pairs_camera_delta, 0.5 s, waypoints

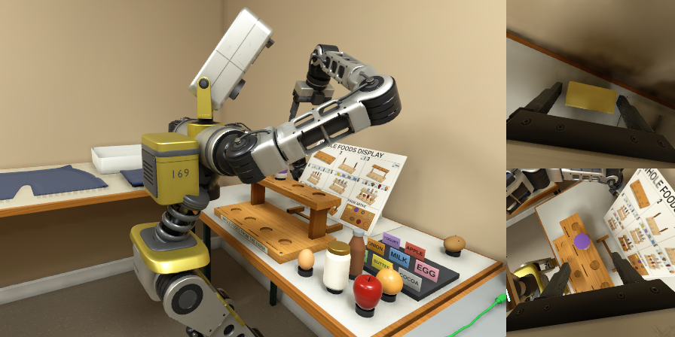R 166 -162 1015, -18 72 67, 95 -4 30, 76. L 258 75 1531, 34 77 54, 69 19 -70, 101. Base. Camera 462, 3 -97 -24

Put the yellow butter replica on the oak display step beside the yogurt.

R: position x=+0 y=+0 z=+0 | L: position x=+1 y=+4 z=+3 rotation rx=+0.4 ry=+0.0 rz=-0.2 grip=-32 | base forward=+0 left=+0 turn_left=+0.0
